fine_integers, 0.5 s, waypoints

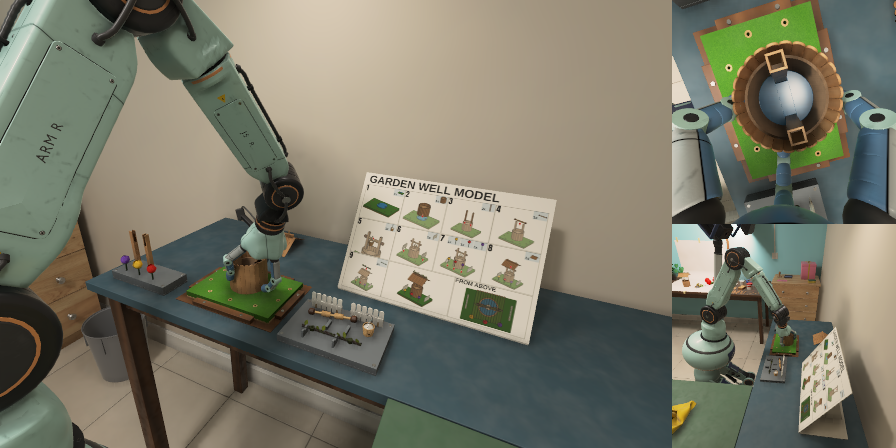R 406 -13 55, 12 35 -93, 67 -72 -18, 84, tips 0 -53 146, 51 30 146, -33 19 146. Base. Camera -148 -398 454, 87 31 -37, 35 -94 4
40563,-1312,5536,-26423,-9994,-3550,8404,0,-5294,14644,5140,2981,14648,-3281,1856,14642,0,0,0

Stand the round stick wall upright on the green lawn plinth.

40569,-1315,5514,-26422,-9998,-3552,10296,0,-6967,14549,6217,3568,14560,-3287,1852,14636,-14,0,-1
